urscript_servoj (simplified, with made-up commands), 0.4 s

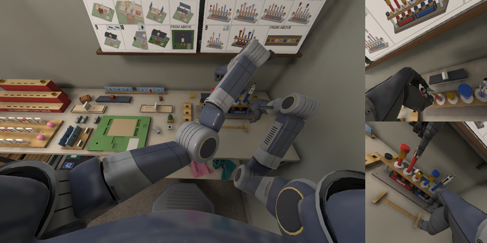R joints 22 25 3 113 14 -104 -17, 464 -316 131, 0 1 -100, 100 0 0, 19, tips 16 23 124, 15 70 125, 6 43 74, -10 40 66, -22 39 60. L joints -54 79 29 34 -58 -83 56, 591 -189 214, 3 -10 -99, -94 -34 1, 11, tips 16 -28 124, 16 -62 125, 7 -45 62, -10 -43 56, -22 -42 51. Torso joints 562. Base. Camera 104 0 611, 56 2 -83, 3 -100 0
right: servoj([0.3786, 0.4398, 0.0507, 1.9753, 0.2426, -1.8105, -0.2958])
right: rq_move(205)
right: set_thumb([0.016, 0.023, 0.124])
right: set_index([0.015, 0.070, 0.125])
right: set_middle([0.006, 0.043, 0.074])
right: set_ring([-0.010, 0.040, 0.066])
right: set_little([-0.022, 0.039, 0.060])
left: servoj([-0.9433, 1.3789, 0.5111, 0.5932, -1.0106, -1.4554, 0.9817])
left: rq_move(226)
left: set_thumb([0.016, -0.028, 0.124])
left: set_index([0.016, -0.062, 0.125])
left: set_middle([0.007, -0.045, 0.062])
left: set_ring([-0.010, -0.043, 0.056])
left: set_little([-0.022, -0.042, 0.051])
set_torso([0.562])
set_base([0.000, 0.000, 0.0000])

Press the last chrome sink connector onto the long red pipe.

right: servoj([0.3781, 0.4404, 0.0503, 1.9737, 0.2419, -1.8098, -0.2954])
right: set_thumb([0.016, 0.022, 0.124])
right: set_middle([0.006, 0.044, 0.074])
right: set_little([-0.021, 0.039, 0.060])
left: servoj([-0.9421, 1.3734, 0.5117, 0.5944, -1.0095, -1.4520, 0.9817])
left: rq_move(255)
left: set_thumb([0.018, -0.046, 0.119])
left: set_index([0.018, -0.046, 0.120])
left: set_little([-0.021, -0.041, 0.051])
set_base([0.000, 0.000, 0.0002])
